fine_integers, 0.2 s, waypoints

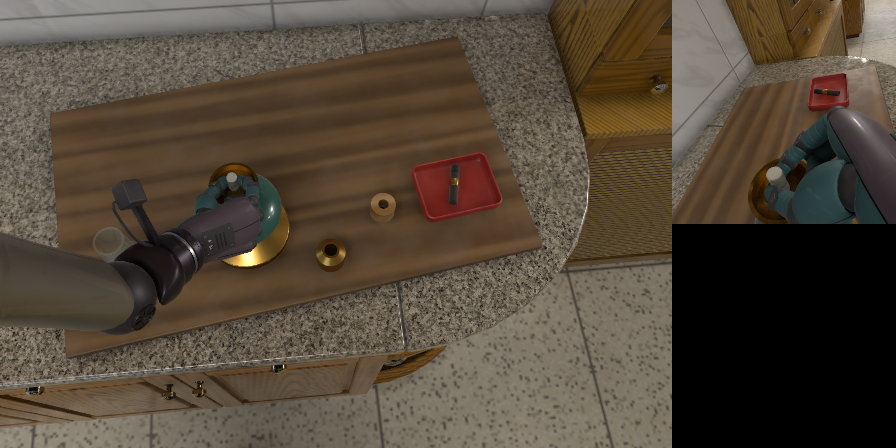R 575 -248 188, 81 -8 -58, -10 -100 0, 1, tips 16 35 124, 16 58 125, 7 45 63, -10 43 56, -22 42 51. Camera 201 -293 893, 37 -10 -92, -22 -98 2
57478,-24758,18789,27519,-1362,14136,90,1627,3549,12354,1645,5782,12489,673,4497,6283,-983,4326,5649,-2220,4198,5082

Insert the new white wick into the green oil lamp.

57360,-24663,17788,27562,-1375,14101,0,1808,6023,11294,2051,3248,11302,666,4496,6268,-992,4289,5684,-2192,4216,5076
